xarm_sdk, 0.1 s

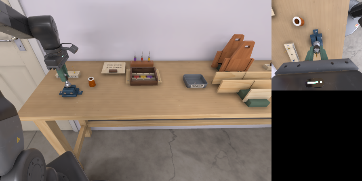R 425 -261 963, 0 0 -100, -73 68 0, 21. Base. Camera -192 -136 1362, 54 -51 -67, -68 -73 1
arm.set_servo_cartesian([425.4, -261.0, 962.9, 180.0, -0.1, -133.1])
arm.set_gripper_position(160)
base.move(0.0, 0.0, 0.0)

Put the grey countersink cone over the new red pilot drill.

arm.set_servo_cartesian([425.7, -260.6, 962.4, 179.9, -0.1, -129.3])
arm.set_gripper_position(78)
base.move(0.1, 0.0, 0.0)
